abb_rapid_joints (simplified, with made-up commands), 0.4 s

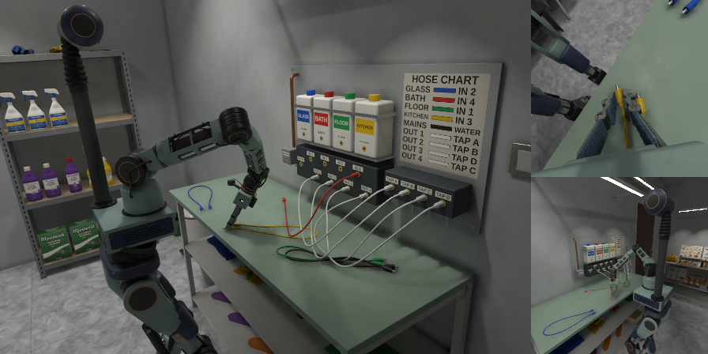R joints 42 67 51 110 -36 50 -108, 376 85 24, -36 35 -86, 70 72 0, 14. Torso joints 399. Base. Camera -203 -1215 700, 48 82 -32, 85 -53 -6
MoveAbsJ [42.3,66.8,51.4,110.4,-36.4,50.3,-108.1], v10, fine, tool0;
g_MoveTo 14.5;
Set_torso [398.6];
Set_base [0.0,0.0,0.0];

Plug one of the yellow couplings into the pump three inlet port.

MoveAbsJ [41.2,60.2,54.9,115.8,-30.8,44.1,-96.9], v200, fine, tool0;
g_MoveTo 7.6;
Set_base [0.1,0.0,0.0];
